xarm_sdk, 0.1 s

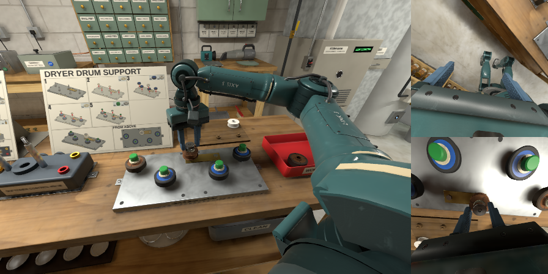R 457 -257 82, -1 1 -100, 17 99 1, 38. L 309 271 302, 0 1 -100, 0 -100 -1, 110. Base. Head -37 34. Camera 100 -53 387, 66 -49 -56, -60 -80 0
right.set_servo_cartesian([457.3, -257.3, 81.8, 179.4, -0.7, 170.5])
right.set_gripper_position(291)
left.set_servo_cartesian([309.5, 271.1, 301.9, -179.6, 0.2, 0.0])
left.set_gripper_position(850)
base.move(0.0, 0.0, 0.0)
head.move(-36.6, 34.4)

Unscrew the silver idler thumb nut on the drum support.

right.set_servo_cartesian([457.2, -257.4, 81.9, 179.6, -0.7, 144.7])
left.set_servo_cartesian([309.4, 271.1, 301.9, -179.6, 0.2, 0.0])
base.move(-0.1, 0.0, 0.0)
head.move(-36.5, 34.4)
